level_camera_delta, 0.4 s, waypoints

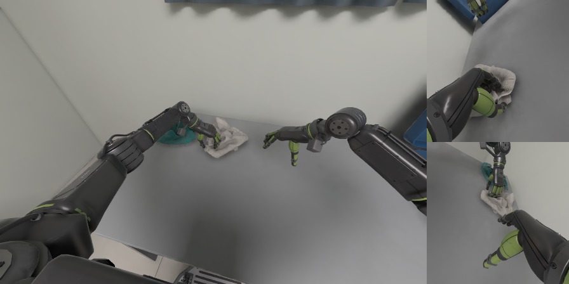R 239 432 368, -1 100 0, -68 -1 74, 96, tips 15 -12 123, 20 102 125, 4 106 125, -13 107 122, -28 105 102. L -20 554 522, 7 100 -1, -100 7 5, 39, tips 15 -20 124, 21 -74 125, 4 -74 125, -12 -75 122, -28 -77 109. Base. Head 13 45. Camera 1339, 0 71 70, 100 0 0

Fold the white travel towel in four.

R500500500t500500500i500504499m500500500r500500500l500500500 L500503500500500500501t500500500i500500500m500499500r500501500l500500500 E499500
